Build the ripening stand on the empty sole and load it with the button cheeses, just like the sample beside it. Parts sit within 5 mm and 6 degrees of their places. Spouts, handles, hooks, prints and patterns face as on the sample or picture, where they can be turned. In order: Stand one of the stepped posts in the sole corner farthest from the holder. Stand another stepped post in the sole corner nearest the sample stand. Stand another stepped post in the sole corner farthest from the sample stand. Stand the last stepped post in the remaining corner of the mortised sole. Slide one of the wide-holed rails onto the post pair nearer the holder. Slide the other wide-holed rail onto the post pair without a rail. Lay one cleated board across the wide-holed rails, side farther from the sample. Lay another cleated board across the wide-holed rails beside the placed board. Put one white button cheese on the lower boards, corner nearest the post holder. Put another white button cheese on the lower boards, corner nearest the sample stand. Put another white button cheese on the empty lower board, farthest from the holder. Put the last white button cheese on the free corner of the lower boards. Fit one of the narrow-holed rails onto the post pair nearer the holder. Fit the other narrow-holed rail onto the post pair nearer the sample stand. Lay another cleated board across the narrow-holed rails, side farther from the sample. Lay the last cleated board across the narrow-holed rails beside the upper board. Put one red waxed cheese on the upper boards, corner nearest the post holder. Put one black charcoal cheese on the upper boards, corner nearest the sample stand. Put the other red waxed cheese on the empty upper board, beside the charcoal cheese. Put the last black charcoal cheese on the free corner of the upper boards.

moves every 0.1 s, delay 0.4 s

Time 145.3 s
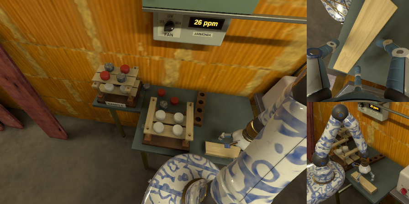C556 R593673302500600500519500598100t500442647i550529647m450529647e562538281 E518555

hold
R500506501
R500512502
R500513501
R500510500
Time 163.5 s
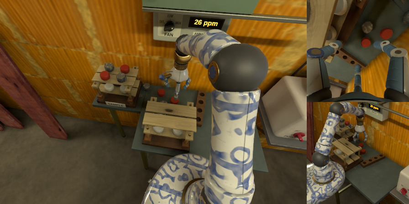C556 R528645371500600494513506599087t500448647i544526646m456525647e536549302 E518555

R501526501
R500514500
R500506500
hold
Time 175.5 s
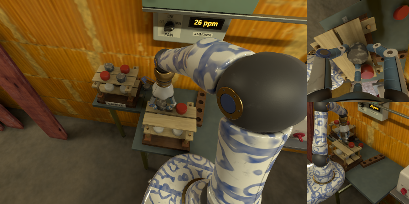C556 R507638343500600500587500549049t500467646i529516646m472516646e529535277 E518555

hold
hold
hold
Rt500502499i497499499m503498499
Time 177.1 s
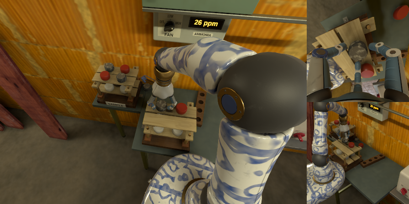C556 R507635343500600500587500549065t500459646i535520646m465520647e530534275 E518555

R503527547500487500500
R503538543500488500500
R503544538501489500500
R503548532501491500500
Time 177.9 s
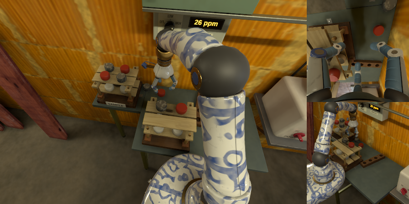C556 R509640372500600499570501571069t500457646i537521646m463521646e526548299 E518555

R502542531501491500500
R502530527501492500500
R501516519501495500500
R501506510501497500500
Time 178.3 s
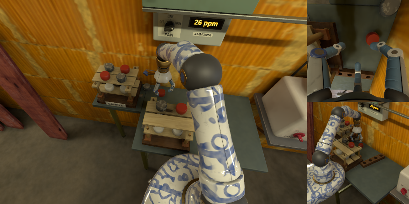C556 R510661385500600499561501579069t500457646i537521646m463521646e525563314 E518555

R500503505
hold
hold
hold
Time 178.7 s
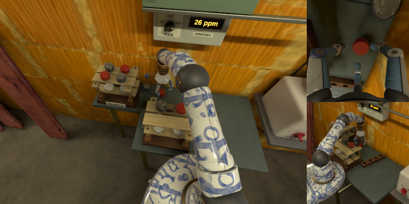C556 R511674396501600499552501585069t500457646i537521646m463521646e526579323 E518555

hold
hold
R500509501t500505500i496498500m504498500
R500517501
R500519501t500505500i496498500m504498500
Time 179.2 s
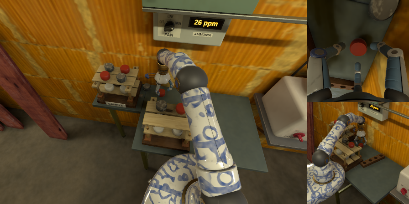C556 R511675397501600500551500586069t500457646i537521646m463521646e526581324 E518555

R500516500t500505500i496498500m504498500
R500509500t500505500i496498500m504498500
Rt500505500i496498500m504497500
R500500500501500501500t500505500i496498500m504497500
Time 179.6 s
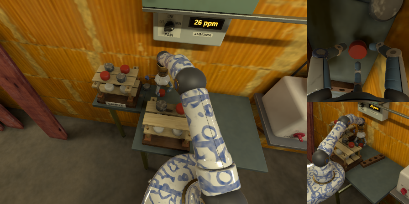C556 R511679397501600500551500586062t500461646i534520646m466520647e525583325 E518555

Rt500505500i496498500m504498500
Rt500501500i499499500m501499500
Rt500504498i495496498m506497498
Ri494496498m506496498
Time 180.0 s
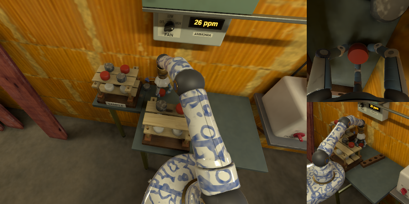C556 R511683397501600500551500586053t500467646i530518646m470517646e525585326 E518555

R500499499t500504499
R500493498500499500500
R500486495500498500500
R499478486500496500500i495498499
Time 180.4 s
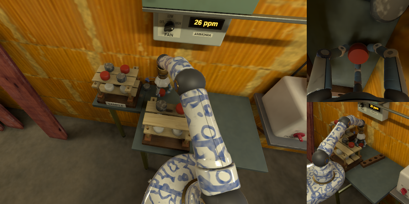C556 R511683397500600500551500586049t500468646i529517646m471517647e526585325 E518555

R498470478500494500500
R497461474499492500500
R497455473499492500500
R498452473499492500500
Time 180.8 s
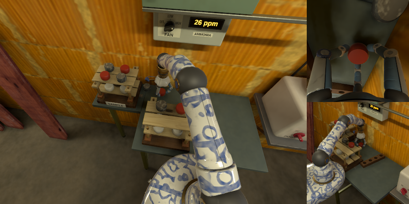C556 R511679396500600500550500587049t500468647i529516646m471516646e526582324 E518555

R498449474499492500500
R498449476499493500500
R497450475499493499500
R497451472499492499500
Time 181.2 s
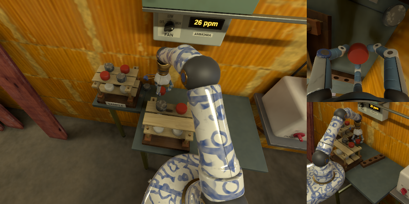C556 R510662385500600501540500592049t500468647i529517647m471516646e527565315 E518555

R497453470499491500500
R497455468499490500500
R497457465499489500500
R496460461499488500500
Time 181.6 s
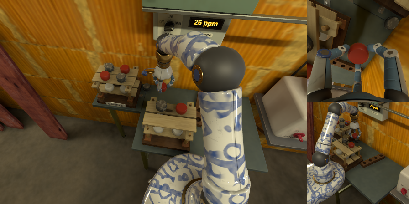C556 R509641374500600501529499596049t500468647i529517647m471516646e529550303 E518555

R496464457499488500500
R495469453499487500500
R495476452499486500500
R496488453499486500500
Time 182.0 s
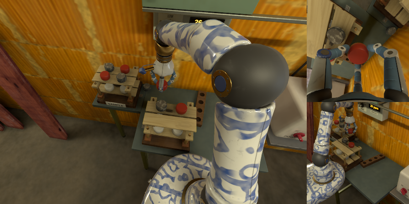C556 R508623360500600501515499599049t500468647i529517647m471516646e532539287 E518555

R497503458499487500500
R497521466499490500500
R497536475499493500500
R498545486499496500500
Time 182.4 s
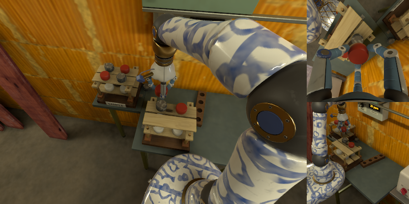C556 R505611340500600501495499600049t500468647i529517647m471516646e535532269 E518555

R500548494
R500540498500499500500
R500528499
R500518499
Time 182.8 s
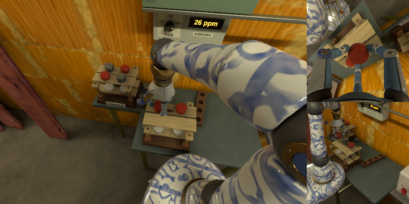C556 R504622327500600500482500598049t500468647i529517647m471516646e537530259 E518555

R501512500
R500506500
R500502500
hold
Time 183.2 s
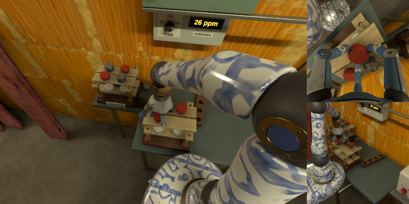C556 R504638326500600500480500598049t500468647i529517647m471516646e535531265 E518555

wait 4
R500501500t500502499i497498499m502498499
R500502500t500501500i499500500m501500500
Rt500499500i501501500m499501500
R500500500t500498500i502501500m499501500
Rt500497500i502501500m498501500
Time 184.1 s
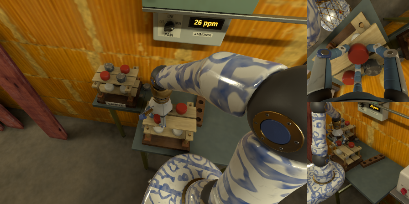C556 R504640326500600500480500598049t500468647i529517647m471516646e534531267 E518555

R500497500t500497500i503501500m498501500
R500488500t500493500i506503500m494503500
R500479501i505503500m495503500
R499477507500497499500i503502500
